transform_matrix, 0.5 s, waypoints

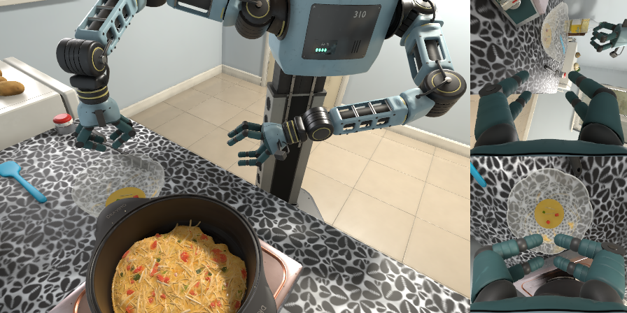R 296 -622 201, 0 0 -100, -31 95 0, 13, tips 19 -15 109, 19 15 109, -19 15 109, -19 -14 109. L 273 -300 157, -15 -90 -41, -7 -40 91, 57, tips 19 37 131, 19 -37 131, -19 -37 131, -19 37 131. Camera 881 -424 635, -76 15 -63, 15 99 4
right matrix: -0.952 -0.305 0.004 0.296 -0.305 0.952 -0.001 -0.622 -0.004 -0.002 -1.000 0.201; gripper: 0.013; thumb: 0.019 -0.015 0.109; index: 0.019 0.015 0.109; middle: -0.019 0.015 0.109; ring: -0.019 -0.014 0.109
left matrix: 0.986 -0.068 -0.154 0.273 -0.168 -0.404 -0.899 -0.300 -0.001 0.912 -0.410 0.157; gripper: 0.057; thumb: 0.019 0.037 0.131; index: 0.019 -0.037 0.131; middle: -0.019 -0.037 0.131; ring: -0.019 0.037 0.131

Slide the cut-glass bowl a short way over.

right matrix: -0.952 -0.305 0.004 0.295 -0.305 0.952 -0.001 -0.621 -0.004 -0.002 -1.000 0.135; ring: -0.019 -0.015 0.109
left matrix: 0.986 -0.068 -0.154 0.273 -0.168 -0.404 -0.899 -0.300 -0.001 0.912 -0.410 0.104
